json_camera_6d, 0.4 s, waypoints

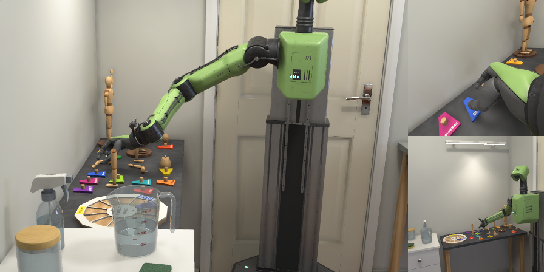R -384 86 1901, -65 73 -20, -56 -29 78, 22, tips 15 22 124, 15 73 125, 6 44 74, -10 40 66. Base. Camera 651, 2 -96 -26
{"arm": {"position": [-0.384, 0.086, 1.901], "rotation": [-0.510, -0.616, -0.600, -0.561, -0.291, 0.775], "gripper": 0.022, "thumb": [0.015, 0.022, 0.124], "index": [0.015, 0.073, 0.125], "middle": [0.006, 0.044, 0.074], "ring": [-0.010, 0.040, 0.066]}, "base": [0.000, 0.000, 0.000]}

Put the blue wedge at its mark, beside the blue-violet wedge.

{"arm": {"position": [-0.383, 0.094, 1.902], "rotation": [-0.518, -0.609, -0.601, -0.568, -0.281, 0.774], "gripper": 0.022, "thumb": [0.015, 0.022, 0.124], "index": [0.016, 0.072, 0.125], "middle": [0.006, 0.044, 0.074], "ring": [-0.010, 0.040, 0.065]}, "base": [0.000, 0.000, 0.000]}
